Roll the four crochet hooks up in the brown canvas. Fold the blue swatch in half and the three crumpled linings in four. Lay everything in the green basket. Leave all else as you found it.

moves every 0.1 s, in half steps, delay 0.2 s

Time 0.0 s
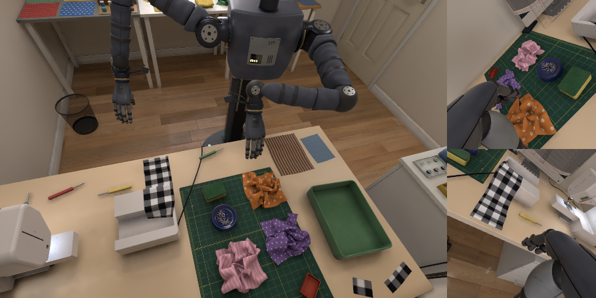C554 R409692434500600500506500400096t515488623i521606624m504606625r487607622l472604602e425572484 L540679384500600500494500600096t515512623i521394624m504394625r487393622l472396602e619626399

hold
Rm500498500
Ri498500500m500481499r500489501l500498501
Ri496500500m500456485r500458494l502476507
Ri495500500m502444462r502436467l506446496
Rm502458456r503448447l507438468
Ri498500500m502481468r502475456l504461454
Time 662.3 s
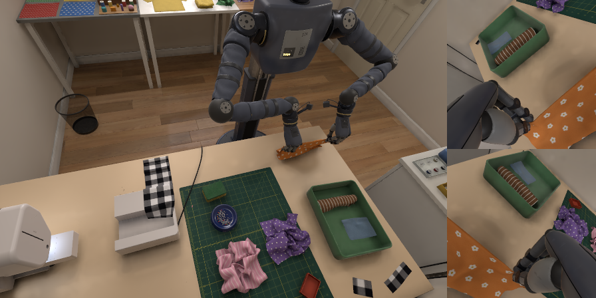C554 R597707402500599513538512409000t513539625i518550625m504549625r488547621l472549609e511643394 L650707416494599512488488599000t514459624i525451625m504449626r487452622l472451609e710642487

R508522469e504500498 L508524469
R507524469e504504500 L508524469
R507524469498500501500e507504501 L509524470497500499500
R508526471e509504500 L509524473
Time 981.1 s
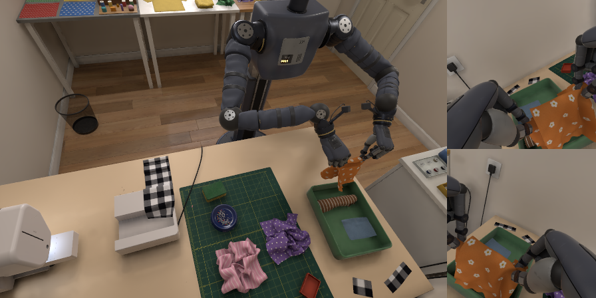C554 R627671357537592490533477408000t516540625i516555626m507545563r490543556l478541551e522651393 L656671365474593473484523596000t516463625i517450625m506455562r490457556l478458551e707646469

R512494453489500497500 L513492455489500497500i502513495
R512494453489500497500 L513494455489500497500
R512494453489500497500 L512494453489498497500t500487496
R513494455489500497500 L512494453490498498500
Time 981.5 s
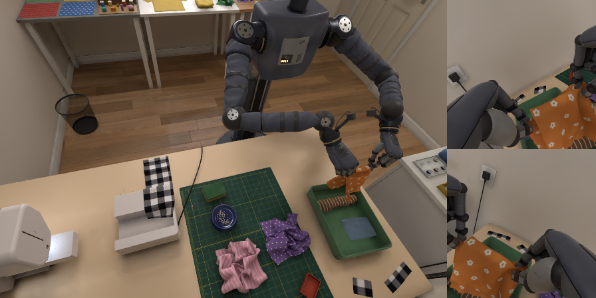C554 R630670347538591483533470410000t516540625i516555626m507545563r490543556l478541551e525650392 L659670355476591467485530594000t516464625i517451625m506455562r490457556l478458551e704647464

R511494456489500497500 L511496456490500498500
R512494458489502497500e513490495 L512496458489500497500
R510496459489502497500 L513496460489500497500
R511498460490500498500 L511496460489500497500
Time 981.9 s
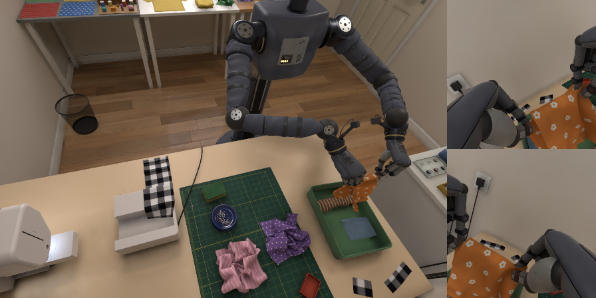C554 R632669337540589476532462413000t516540625i516555626m507545563r490543556l478541551e528649391 L662669344477589460485537592000t516464625i517451625m506455562r490457556l478458551e701648459

R511498460490500498500 L511498460490500498500
R509498461491500496500 L509498461490500498500t500486495
R508500464491500496500 L510498463490498498500
R509500466492500497500 L509500466492498497500
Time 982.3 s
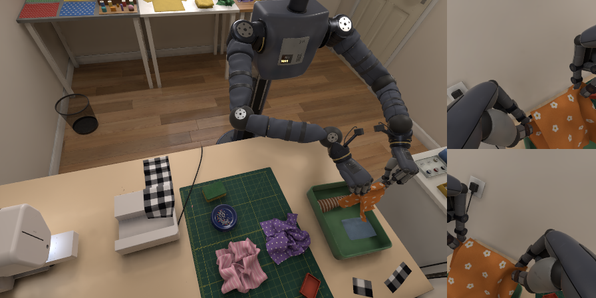C554 R634668328541586470531456416000t516540625i516555626m507545563r490543556l478541551e531648391 L664668336478586454486544589000t516464625i517451625m506455562r490457556l478458551e698649455

R508498469492500497500 L508500469492500497500
R508500467493500499500 L508500469492500497500
R509500470495500498500 L508500469493500499500
R508500471495500498500 L508500471495500498500e490490480
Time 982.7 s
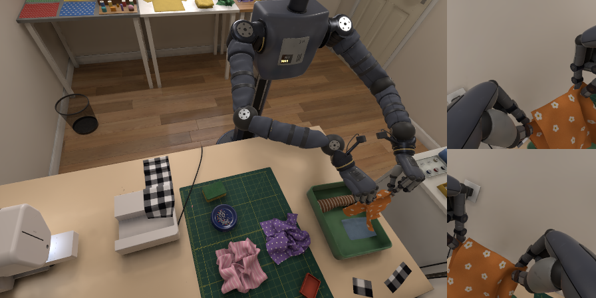C554 R636668320542584466531451418000t516540625i516555626m507545563r490543556l478541551e535647391 L666668328480584449487549586000t516465625i517452625m506455562r490457556l478458551e695649450

R506500472492502497500 L509500473495500498500e491490482
R507498474 L507498474495500498500e489494483
R506500477495500498500 L508498476495500498500e489496483
R506498477495500498500 L506500477495500498500e488496486
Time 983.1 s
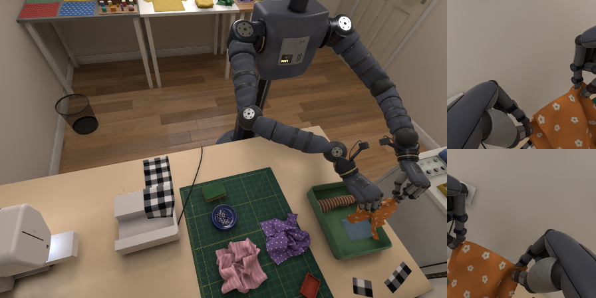C554 R638668314543582462529447420000t516540625i516555626m507545563r490543556l478541551e539647391 L667668322481582446487553584000t516465625i517452625m506455562r490457556l478458551e692647446

R505500479495500498500 L505500479495500498500e488496486
R505500479495500498500 L505498479495498498500e488496486
R504500482495500498500 L506500481495498498500
R505500484 L504500482495500498500
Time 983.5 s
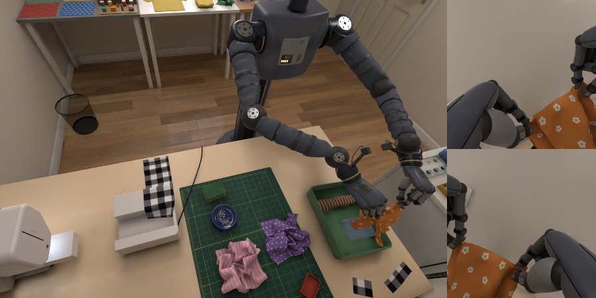C554 R639668309544580459529444422000t516540625i516555626m507545563r490543556l478541551e543646391 L669668317482580443488556582000t516465625i517452625m506455562r490457556l478458551e690646443

R505500484497500499500 L505500484
R504500487497500499500 L504500487497500499500
R503498492497500499500 L503500492
hold
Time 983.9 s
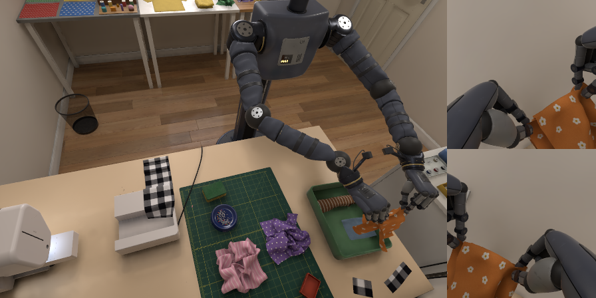C554 R640668305545579457529442424000t516540625i516555626m507545563r490543556l478541551e546645391 L670668313482578440488558580000t516465625i517452625m506455562r490457556l478458551e688644440

hold
hold
hold
hold
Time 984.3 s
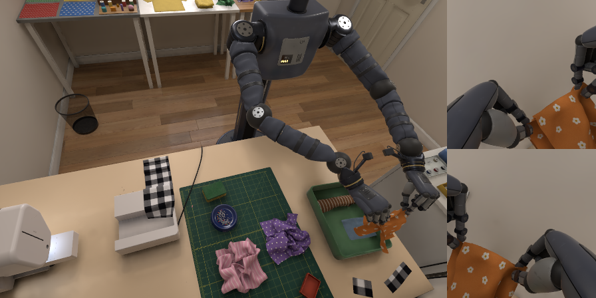C554 R640668305545578457529442424000t516540625i516555626m507545563r490543556l478541551e546645391 L670668313482578440488559580000t516465625i517452625m506455562r490457556l478458551e687644440

hold
hold
hold
hold
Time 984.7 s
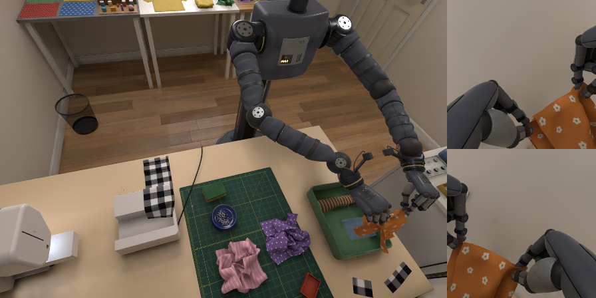C554 R640668305545578457529442424000t516540625i516555626m507545563r490543556l478541551e546645391 L670668313482578440488559580000t516465625i517452625m506455562r490457556l478458551e687644440

R500504500 L500502500
R500516500e499510498 L500514500e500516500
R500530500e499528498 L498532501e500534500
R499544498e500542500 L500546500e500546500
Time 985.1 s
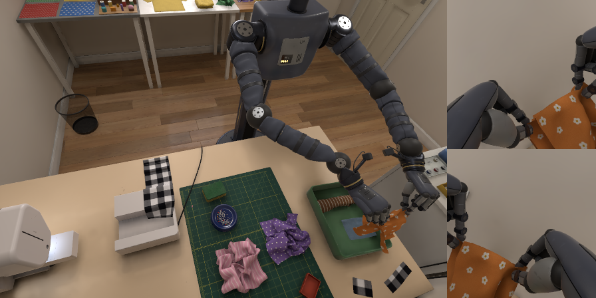C554 R640670305545578457529442424000t516540625i516555626m507545563r490543556l478541551e546645391 L670669313482578440488559580000t516465625i517452625m506455562r490457556l478458551e687646440

R500554500e501548502 L502552499e498548501
R500552500e501548502 L500552500e498546501
R500544500e501546502 L498546501e500544500
R498542501e501546502 L500542500e500544500
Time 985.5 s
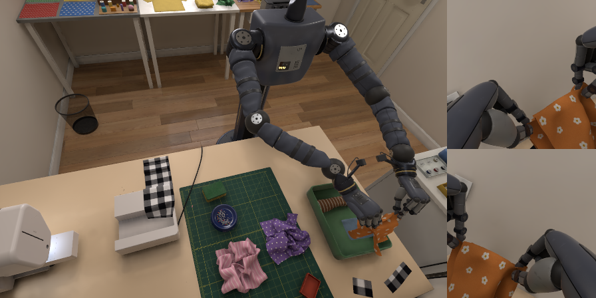C554 R640681305545578457529442424000t516540625i516555626m507545563r490543556l478541551e546655391 L670680313482578440488558580000t516465625i517452625m506455562r490457556l478458551e687656440

R498542501e500544500 L500540500e500544500
R500542500e500542500 L500540500e500544500
R500538500e499540498 L500536500e503542501
R501526502e496534497 L500528500e503534501
